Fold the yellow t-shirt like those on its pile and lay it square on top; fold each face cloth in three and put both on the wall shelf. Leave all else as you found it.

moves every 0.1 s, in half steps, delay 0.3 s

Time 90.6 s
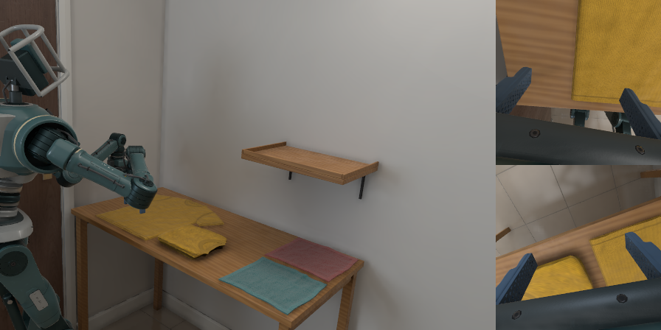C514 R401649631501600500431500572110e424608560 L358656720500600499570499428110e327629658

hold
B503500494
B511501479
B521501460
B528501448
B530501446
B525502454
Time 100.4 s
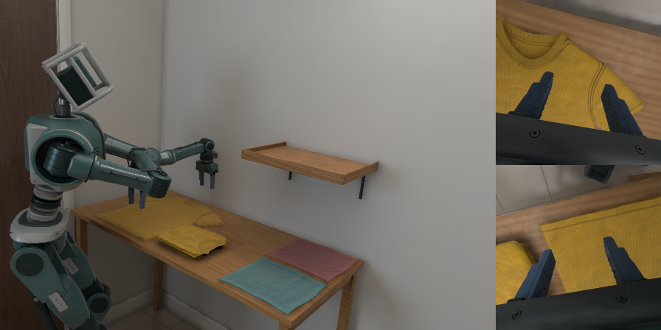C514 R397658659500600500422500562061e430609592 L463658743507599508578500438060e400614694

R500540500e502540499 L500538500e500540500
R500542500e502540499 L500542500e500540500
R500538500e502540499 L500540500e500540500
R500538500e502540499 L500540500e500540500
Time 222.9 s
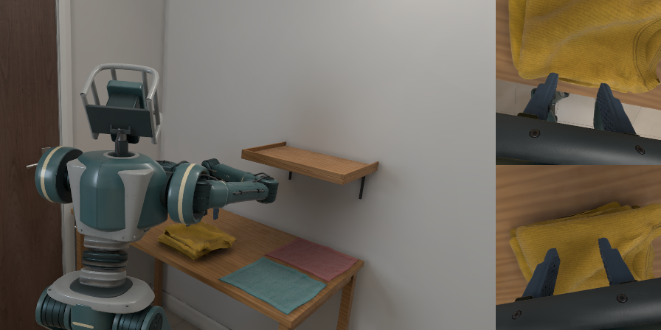C514 R473660654506600506578499438049e524607594 L449658627505600506578499438049e374608640

R462494533495500504500 L457498532495500504500
R469496525495500504500 L466498528
R475498521 L474500522497500502500
R482498516500500503500 L479500515
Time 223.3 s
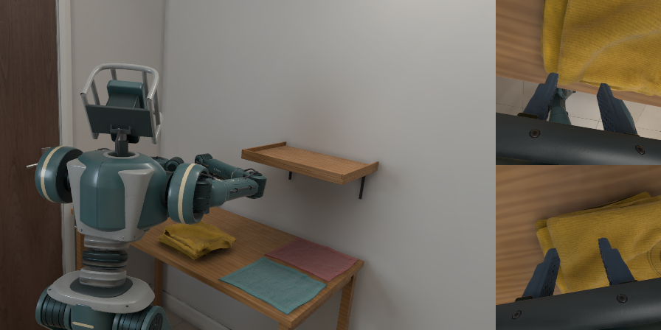C514 R464658662502600502578500438049e513607603 L439658636502600502578499438049e363607642

R487498512500500503500 L486500511498500501500
L492500506
R498500501
hold
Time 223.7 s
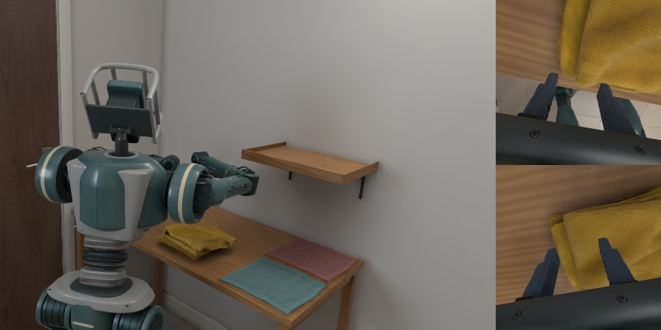C514 R459658666500600500578500438049e507606607 L433658640501600500578499438049e358607642

hold
R500504500500500500497 L504504499500500500497
R500510500500500500497 L506508498
R500518503 L508516497
R500522503 L508520497
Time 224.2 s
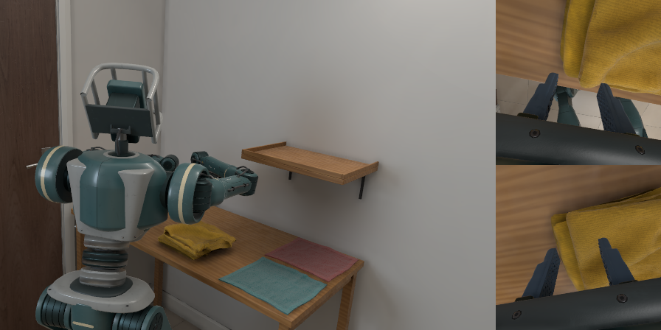C514 R458657667500600500578500438049e506606608 L433658641500600500578500438049e357607642

R500528503 L509526496501500502500
R501534502 L509530496
R501536502 L509534496
R500536500 L508534497
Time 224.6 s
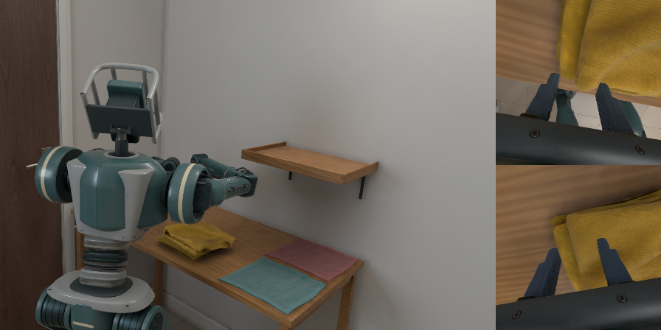C514 R458661667500600500578500438046e506608608 L434660640500600500578500438046e358608642

R500534500 L508536497
R500534500 L505534496
R501532502 L505532496
R503526500 L503526498
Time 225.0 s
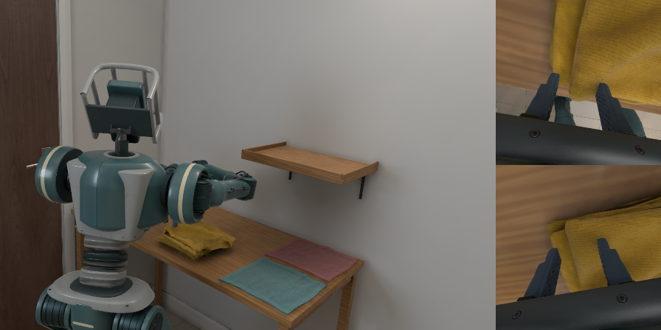C514 R458668667500600500578500438046e505611608 L436667639500600500578500438046e361612641

R502518499 L502520499
R502514499 L500514500
hold
L500502500
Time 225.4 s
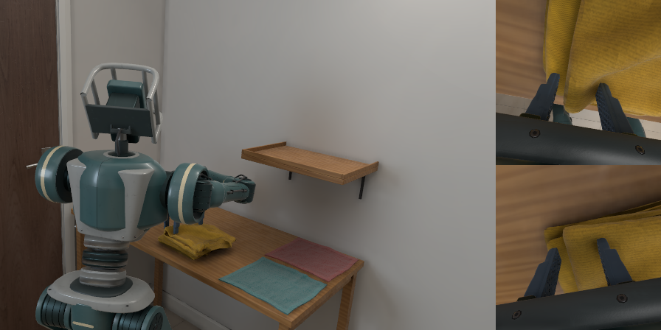C514 R459674667500600500578500438046e505614607 L437674639500600500578500438046e362615640

R500500500
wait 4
R500502500 L500502500
R500504500
L500504500
R500502500
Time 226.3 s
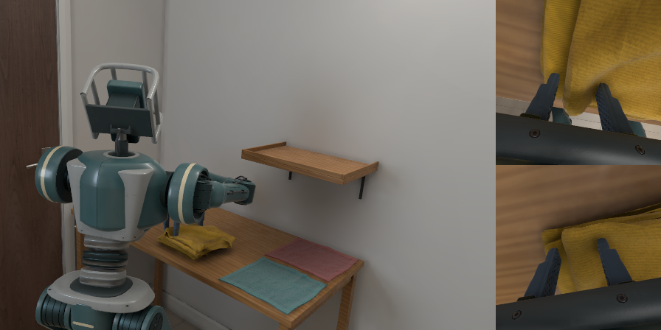C514 R459676667500600500578500438046e505615607 L437676639500600500578500438046e362616640

R500502500 L500504500
R500504500
L500504500
R500504500
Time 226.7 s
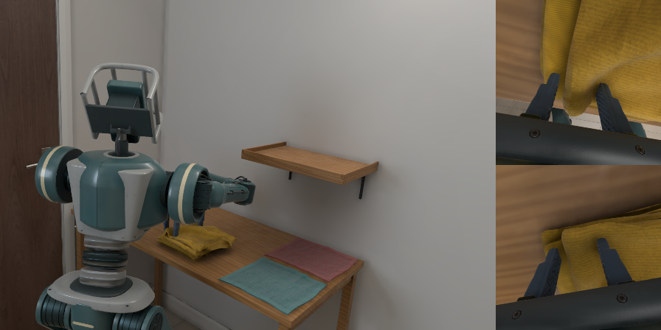C514 R459677667500600500578500438046e505615607 L437676639500600500578500438046e362617640

R500504500500500500496 L500504500500500500496
hold
R500502500
R500502500 L500502500
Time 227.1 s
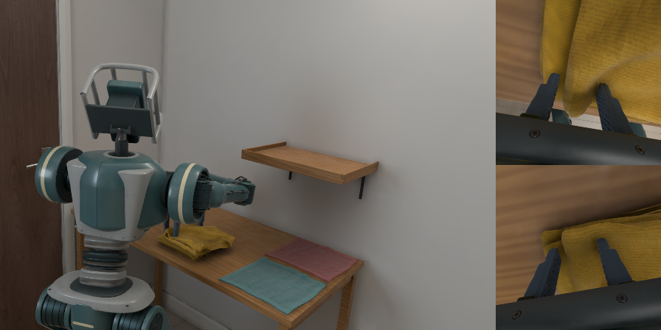C514 R459677667500600500578500438046e504616607 L437677639500600500578500438046e362617640

R500504500500500500495 L500504500500500500495
hold
R498504501500500500495 L500504500500500500495
hold
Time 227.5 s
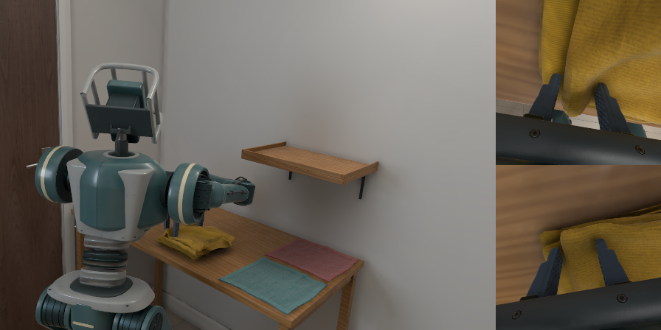C514 R459678667500600500578500438042e504616607 L437677639500600501578500438042e362617640

R500504500
L500502500
hold
R500504500 L500502500
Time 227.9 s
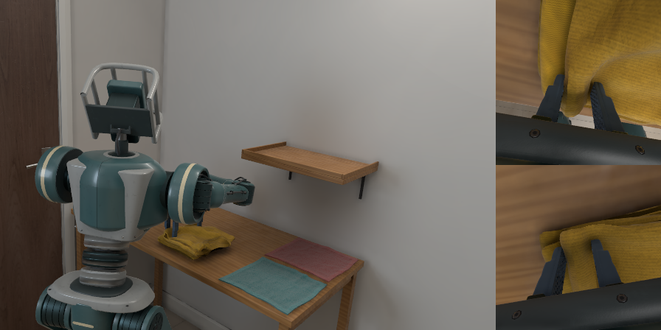C514 R459678667500600500578500438032e504616607 L437678639500600500578500438032e362617640

L500502500
R501504502
L500502500
R500504500 L500502500
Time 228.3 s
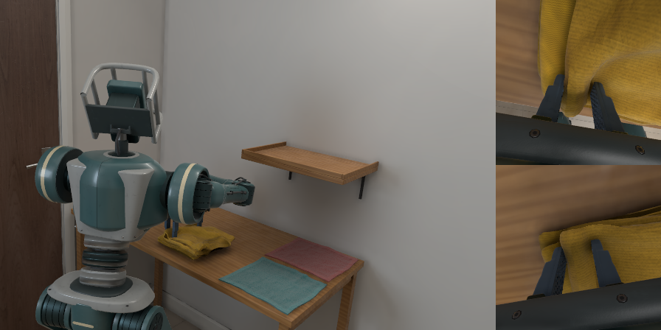C514 R459679667500600500578500438032e504617607 L437678639500600500578500438032e362618640

hold
R500504500 L500502500
hold
L500502500
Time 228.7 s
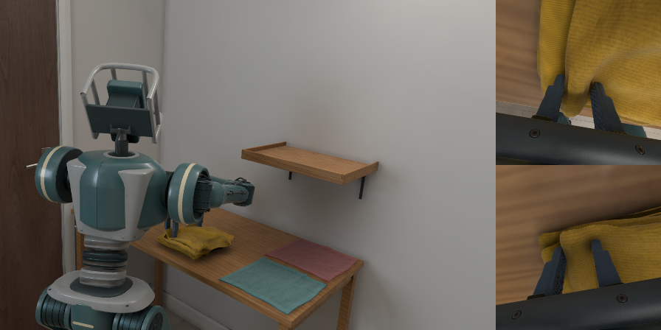C514 R459680667500600500578500438032e504617607 L437678639500600500578500438032e362618640

hold
R500502500 L500502500
hold
L498502501
R500502500
L500502500
hold
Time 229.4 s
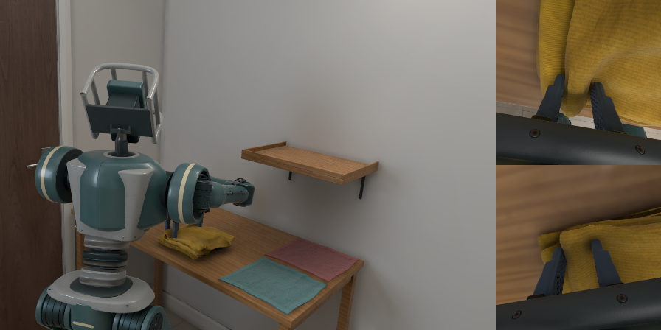C514 R459680667500600500578500438032e504617607 L437679638500600500578500438032e362618640

R500502500 L500502500
hold
hold
R500502500 L500502500
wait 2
R501502502 L500502500
hold
R498502501
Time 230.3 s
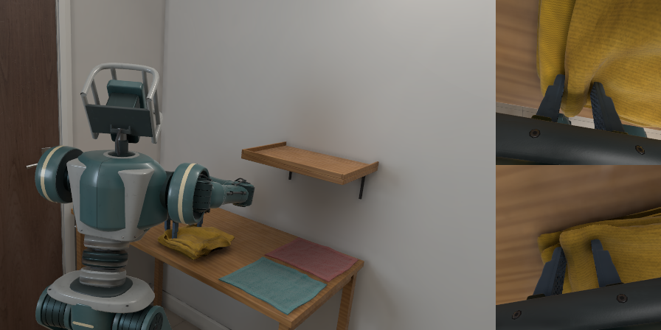C514 R459680667500600500578500438032e504617607 L437679638500600500578500438032e362618640

L500502500
R500502500
hold
L500502500
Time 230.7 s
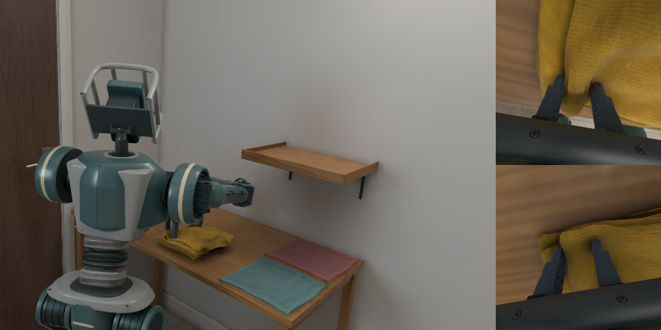C514 R459681667500600500578500438032e504617607 L437679638500600500578500438032e362618640

R500502500
R500504500
hold
L501502502
hold
L500502500
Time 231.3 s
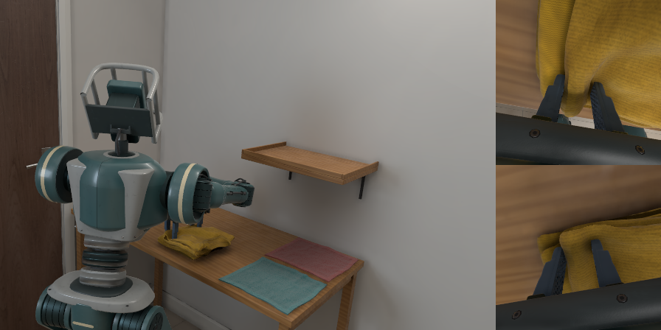C514 R459681667500600500578500438032e504617607 L437680638500600501578500438032e362618640

hold
L498502501
hold
R500502500
L500502500
R500504500
L500504500
